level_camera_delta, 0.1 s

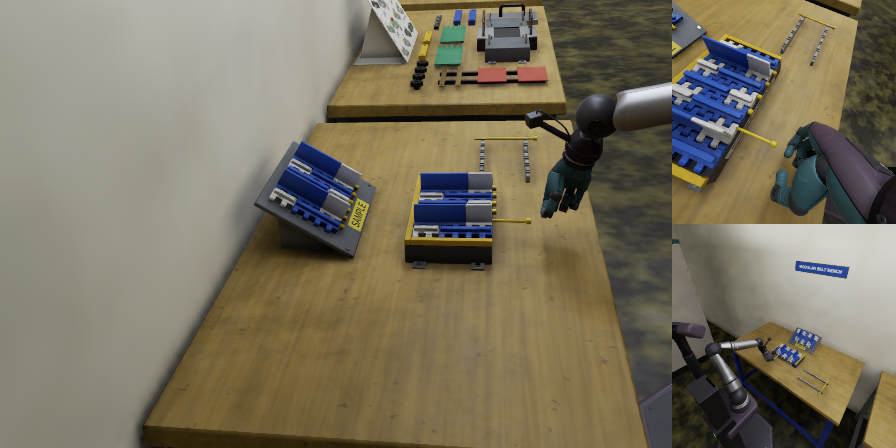R 344 702 1344, -38 88 -29, 17 38 91, 9, tips 17 30 106, 17 65 108, 6 43 74, -10 41 66, -22 39 59. Base. Camera 766, -3 45 89, 100 8 0

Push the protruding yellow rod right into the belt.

R498509501500500500499t500500500i500499500m500501499r500500500l500500500 B500500500
